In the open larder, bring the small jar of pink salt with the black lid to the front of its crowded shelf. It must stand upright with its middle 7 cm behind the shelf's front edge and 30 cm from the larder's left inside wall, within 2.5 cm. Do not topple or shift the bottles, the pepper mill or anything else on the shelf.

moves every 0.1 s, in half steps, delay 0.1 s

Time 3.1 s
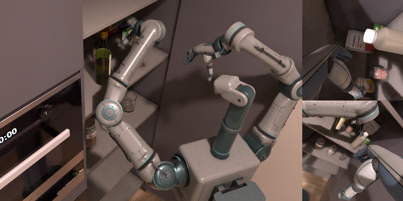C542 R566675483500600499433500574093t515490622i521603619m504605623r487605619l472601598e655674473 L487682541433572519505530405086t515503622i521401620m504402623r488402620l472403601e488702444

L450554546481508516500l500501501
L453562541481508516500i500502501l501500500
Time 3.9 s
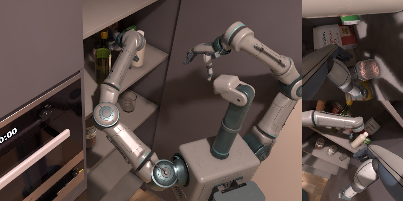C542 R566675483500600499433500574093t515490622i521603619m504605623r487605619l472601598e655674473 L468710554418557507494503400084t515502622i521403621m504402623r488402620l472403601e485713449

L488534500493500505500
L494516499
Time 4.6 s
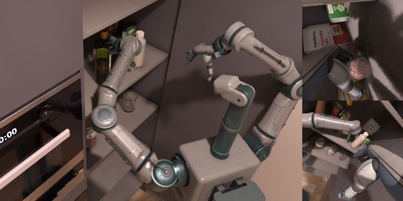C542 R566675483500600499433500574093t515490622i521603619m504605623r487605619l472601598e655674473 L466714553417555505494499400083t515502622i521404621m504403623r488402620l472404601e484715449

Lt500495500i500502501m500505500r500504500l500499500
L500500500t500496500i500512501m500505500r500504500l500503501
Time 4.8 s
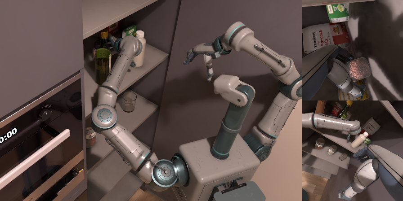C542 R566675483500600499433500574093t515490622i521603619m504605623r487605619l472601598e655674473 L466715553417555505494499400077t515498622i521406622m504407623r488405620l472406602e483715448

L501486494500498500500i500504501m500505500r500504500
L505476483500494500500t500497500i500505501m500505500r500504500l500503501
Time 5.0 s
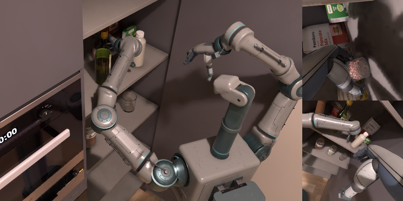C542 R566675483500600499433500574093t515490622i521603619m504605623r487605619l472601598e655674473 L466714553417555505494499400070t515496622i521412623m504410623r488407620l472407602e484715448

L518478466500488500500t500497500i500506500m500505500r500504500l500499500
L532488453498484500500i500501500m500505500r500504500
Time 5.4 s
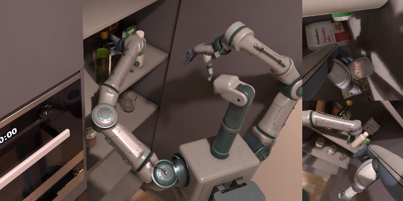C542 R566675483500600499433500574093t515490622i521603619m504605623r487605619l472601598e655674473 L471711545417555497503499400062t515493622i521415623m504416623r488412620l472407603e483710445

L551502448498492500500t500497500m500505500r500499500
L552504450498494500500t500497500m500499500r500499500l500503501
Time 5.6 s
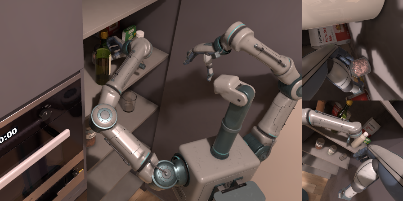C542 R566675483500600499433500574093t515490622i521603619m504605623r487605619l472601598e655674473 L477710539417555495506499400060t515491622i521412623m504418623r488414620l472408603e483708442

L552506452t500497500
L550508454500496500500t500497500l500499500
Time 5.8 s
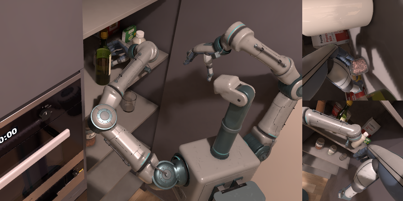C542 R566675483500600499433500574093t515490622i521603619m504605623r487605619l472601598e655674473 L482711534417555494507499400059t515489622i521412623m504419623r488413620l472410604e482706440

L544510463l500499500
L535512471t500499500i500501500m500502500l500507502
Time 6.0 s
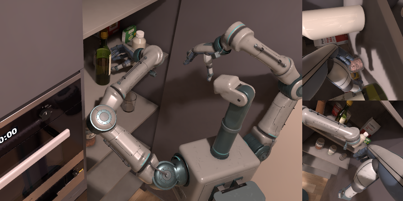C542 R566675483500600499433500574093t515490622i521603619m504605623r487605619l472601598e655674473 L488712529416555493508500400058t515488622i521412623m504417623r488412620l472409604e483705438

L523516481t500493499i500505500m500504499r500501500l500509503
L511518492t500498500i500504500m500505500r500504500l500503501
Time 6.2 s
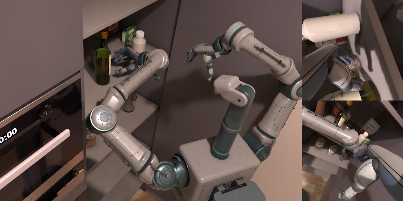C542 R566675483500600499433500574093t515490622i521603619m504605623r487605619l472601598e655674473 L491713526417555493508500400057t515487622i521413623m504418623r488412620l472413605e482705437

L504512497i500504500m500505500l500501500
Li500505500m500504500r500504500l501504501
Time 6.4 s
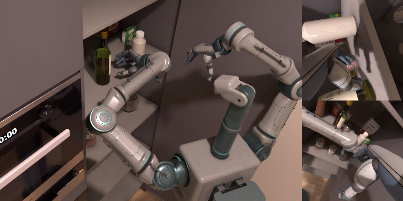C542 R566675483500600499433500574093t515490622i521603619m504605623r487605619l472601598e655674473 L492715525417555493509499400050t515484622i521416623m504421623r488415620l472416606e482705437

Li500505500m500505500r500505500l500503501
Lt500499500i500505500m500505500l500501500
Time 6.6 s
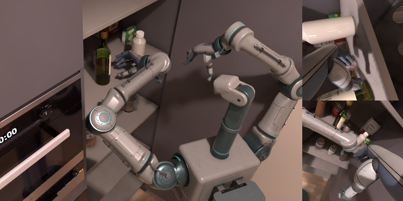C542 R566675483500600499433500574093t515490622i521603619m504605623r487605619l472601598e655674473 L492715525417555492509499400048t515485622i521419623m504424623r488417620l472418606e482705437

Lt500498500i500505500m500504500r500505500l500504501
Lt500497500i500505500m500504500r500505500
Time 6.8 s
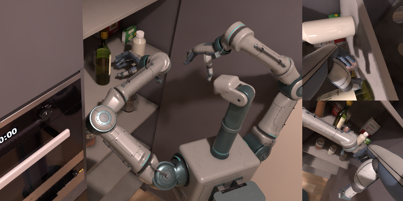C542 R566675483500600499433500574093t515490622i521603619m504605623r487605619l472601598e655674473 L492715525417555492509499400045t515484622i521422623m504427623r488420620l472418606e482705437

Li500505500m500504500r500505500l500505501
Lt500497500i500505500m500504500r500506500l500505501
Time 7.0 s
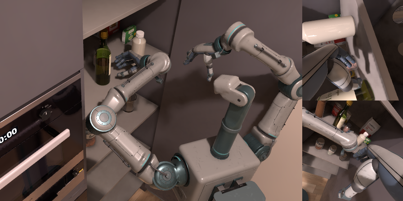C542 R566675483500600499433500574093t515490622i521603619m504605623r487605619l472601598e655674473 L492715525417555492509499400041t515483622i521425623m504429623r488423620l472422607e482705437

Lt500497500i500505500m500504500r500506500l500506501
Lt500495500i500506500m500504500r500506500l500505500
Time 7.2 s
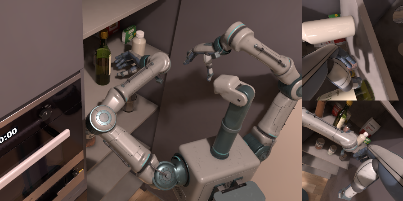C542 R566675483500600499433500574093t515490622i521603619m504605623r487605619l472601598e655674473 L492715525417555492509499400036t516481622i521428623m504432623r488426620l472425608e482705437

Lt499495500i500506500m500504500r500506500l500504500
Lt499495500i500506500m500504500r500506500l500503500
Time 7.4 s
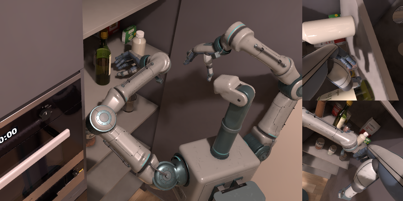C542 R566675483500600499433500574093t515490622i521603619m504605623r487605619l472601598e655674473 L492715525417555492509499400031t516479622i521432623m504434623r488430620l472428608e482705437

Lt500495499i500506499m500504500r500506500l500506500
Lt500495500i500506499m500504500r500506500l500506500
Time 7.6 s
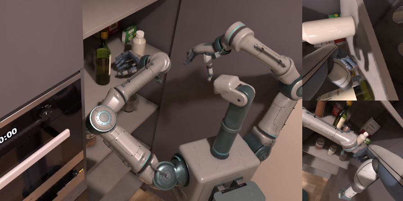C542 R566675483500600499433500574093t515490622i521603619m504605623r487605619l472601598e655674473 L492715525417555492509499400025t515476622i521435623m504437623r488434620l472430608e482705437

Lt500495500m500504500r500506500l500505500
Lt500496500m500504500r500506500l500505500
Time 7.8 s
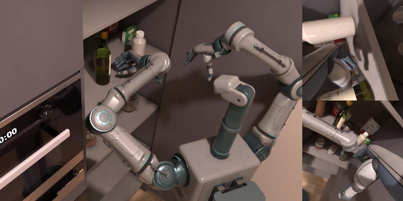C542 R566675483500600499433500574093t515490622i521603619m504605623r487605619l472601598e655674473 L492715525417555492509499400019t515473622i521439622m504439623r488438620l472435608e482705437

Lt500495500m500504500r500506500l500505500
Lt500495500m500505500r500506500l500505500
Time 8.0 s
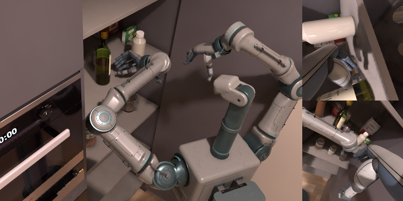C542 R566675483500600499433500574093t515490622i521603619m504605623r487605619l472601598e655674473 L492715525417555492509499400014t515471622i521440622m504442623r488441620l472437608e482705437

Lt500495500m500505500r500506500l500505500
Lt500495500i500496501m500505500l500506499
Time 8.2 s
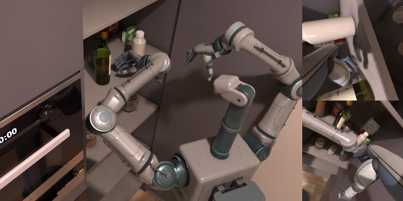C542 R566675483500600499433500574093t515490622i521603619m504605623r487605619l472601598e655674473 L492715525417555492509499400010t515467622i521440622m504444623r488445620l472440608e482705437

Lt500495500l500505499
Lt500495500
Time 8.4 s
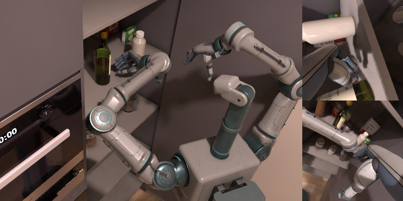C542 R566675483500600499433500574093t515490622i521603619m504605623r487605619l472601598e655674473 L492715525417555492509499400007t515465622i521438623m504447623r488448620l472444607e482705437

Lt500495500
Lt500497500i500502500m500499500r500498500l500498501
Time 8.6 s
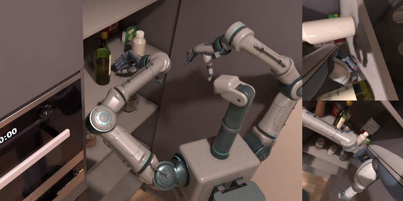C542 R566675483500600499433500574093t515490622i521603619m504605623r487605619l472601598e655674473 L492715525417555492509499400004t515462622i521436623m504448623r488448620l472446607e482705437

Lt500515500i500493500m500478502r500480501l500486501
Lt500528500i500485500m500469500r500469500l500472499
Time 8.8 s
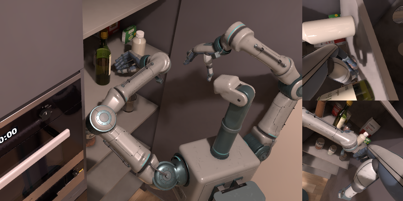C542 R566675483500600499433500574093t515490622i521603619m504605623r487605619l472601598e655674473 L492715525417555492509499400002t515460622i521437623m504447623r488447620l472445607e482705437

Lt500537500i500470499m500465500r500463499l500464495
Lt500530499i500475498m500477499r500471499l499475495
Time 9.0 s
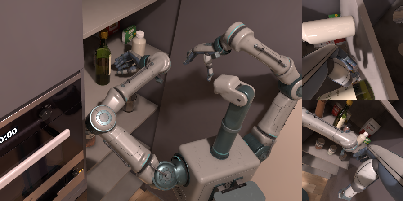C542 R566675483500600499433500574093t515490622i521603619m504605623r487605619l472601598e655674473 L492715525417555492509499400037t516478623i521426624m504425624r488425621l472426608e482705437

Li500482497m500483499r500484499l501487496
Lr500493499l500493497
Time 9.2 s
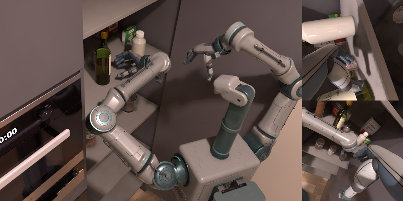C542 R566675483500600499433500574093t515490622i521603619m504605623r487605619l472601598e655674473 L492715525417555492509499400074t515498622i521408622m504410624r487406620l471409604e482705437

hold
hold
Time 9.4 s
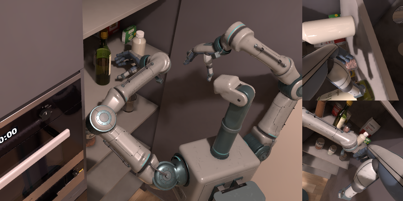C542 R566675483500600499433500574093t515490622i521603619m504605623r487605619l472601598e655674473 L492715525417555492509499400083t515502622i521404621m504404623r487403619l472406602e482705437

L500492500503498495500r500499500
L498478500508494488500
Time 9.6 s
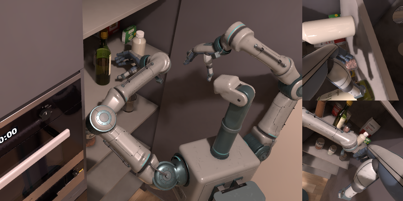C542 R566675483500600499433500574093t515490622i521603619m504605623r487605619l472601598e655674473 L492715525417555492509499400084t515502622i521403621m504403623r487402619l472404601e482705437

L498466500513488483500
L496456503514486479500
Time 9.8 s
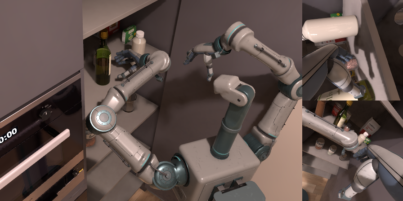C542 R566675483500600499433500574093t515490622i521603619m504605623r487605619l472601598e655674473 L492712525420560492512503401084t515502622i521403621m504403623r487402619l472404601e483704437

L494452509516484477500
L490448514518484476500
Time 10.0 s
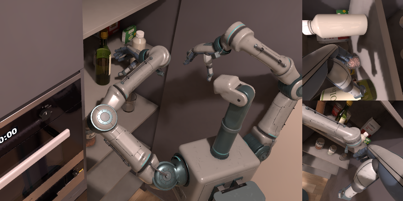C542 R566675483500600499433500574093t515490622i521603619m504605623r487605619l472601598e655674473 L491707526426567491518507402084t515502622i521403621m504403623r487402619l472404601e484703439

L486448523518484476500
L480448534516484479500
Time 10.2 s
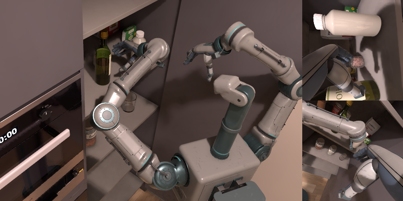C542 R566675483500600499433500574093t515490622i521603619m504605623r487605619l472601598e655674473 L491702527434574491525512404084t515502622i521403621m504403623r487402619l472404601e487701441

L470460546511488484500
L460478558
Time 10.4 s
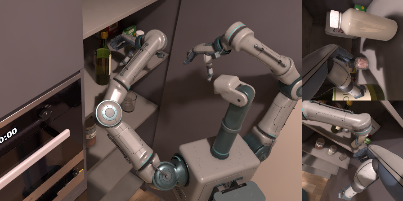C542 R566675483500600499433500574093t515490622i521603619m504605623r487605619l472601598e655674473 L488697531440580492532514406084t515502622i521403621m504403623r487402619l472404601e490700445

L454506558497504505500
L450534548491512516500
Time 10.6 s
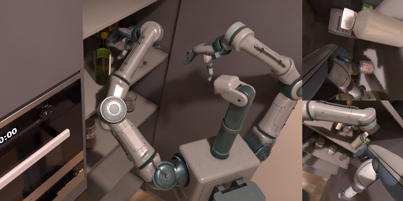C542 R566675483500600499433500574093t515490622i521603619m504605623r487605619l472601598e655674473 L484695538442581491533514407084t515502622i521403621m504403623r487402619l472404601e492701449

L453552531488516523500
L456560516484516525500
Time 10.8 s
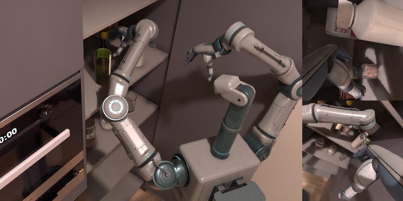C542 R566675483500600499433500574093t515490622i521603619m504605623r487605619l472601598e655674473 L478700543436576491528512405084t515502622i521403621m504403623r487402619l472404601e490705450

L464556505484514523500
L474550501486510521500
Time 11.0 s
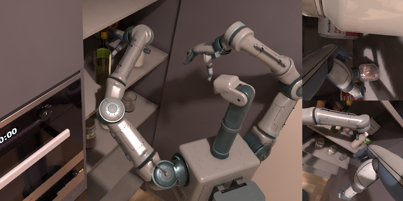C542 R566675483500600499433500574093t515490622i521603619m504605623r487605619l472601598e655674473 L474706544428569490521508403084t515502622i521403621m504403623r487402619l472404601e487708449

L481542497489508516500
L485534497492506512500
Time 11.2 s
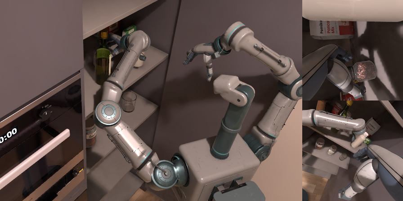C542 R566675483500600499433500574093t515490622i521603619m504605623r487605619l472601598e655674473 L471711544423563490517505402084t515502622i521403621m504403623r487402619l472404601e485710447

L491520498495502507500
hold
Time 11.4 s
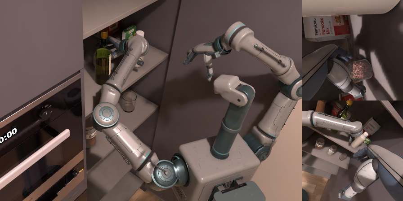C542 R566675483500600499433500574093t515490622i521603619m504605623r487605619l472601598e655674473 L469714544421560490515503401084t515502622i521403621m504403623r487402619l472404601e484711447

hold
hold
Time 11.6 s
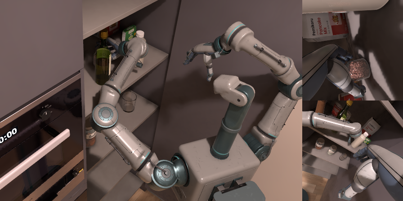C542 R566675483500600499433500574093t515490622i521603619m504605623r487605619l472601598e655674473 L469715543420559489515502401084t515502622i521403621m504403623r487402619l472404601e484711447

hold
Lt500495500i500505501m500505500r500505500l500504502
hold
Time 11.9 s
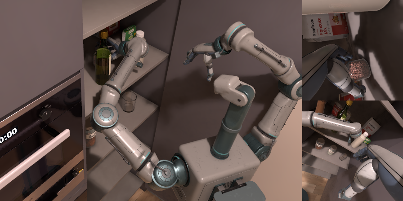C542 R566675483500600499433500574093t515490622i521603619m504605623r487605619l472601598e655674473 L469714543420559489515502401084t515502622i521403621m504403623r487402619l472404601e484711447

Lt500495500m500505500r500505500
Lt499496500i500506501m500505500r500505500l501504502
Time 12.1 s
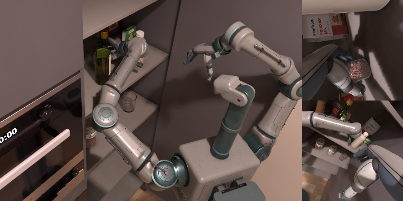C542 R566675483500600499433500574093t515490622i521603619m504605623r487605619l472601598e655674473 L469714543420559489515502401075t516498622i521408622m504407623r487406619l472407603e484711447

L500500500t499496500i500510501m500505500r500505500l501504502
Lm500505500r500505500l500504501
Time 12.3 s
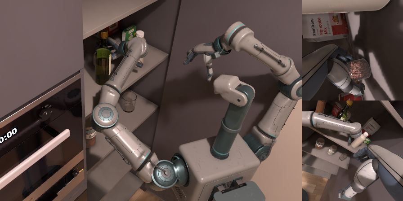C542 R566675483500600499433500574093t515490622i521603619m504605623r487605619l472601598e655674473 L469714543420559489515502401071t515496622i521410623m504410623r488409619l472409604e484711447

Lt500497500i500506500m500505500r500505500l500504501
Lt500497500i500504500m500505500r500505500l500503501
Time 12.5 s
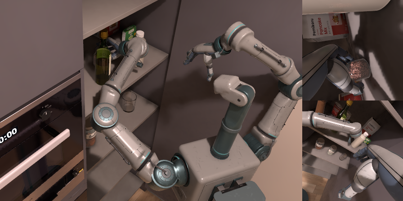C542 R566675483500600499433500574093t515490622i521603619m504605623r487605619l472601598e655674473 L469714543420559489515502401064t515494622i521417623m504413623r488412619l472412605e484711447

Lt500497500i500505500m500505500r500505500l500499500
Lt500497500i500505500m500505500r500505500l500499500
